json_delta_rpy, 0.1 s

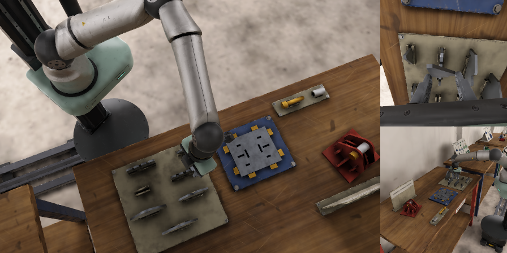R 566 7 99, -6 -18 -98, 95 -32 1, 42. Camera 693 -165 1045, -21 27 -94, 77 63 0

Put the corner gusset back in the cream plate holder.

{"arm": {"position": {"x": -8.1, "y": -14.3, "z": 0.8}, "rotation": {"roll": 3.6, "pitch": -1.1, "yaw": -0.7}, "grip": 0.29}}
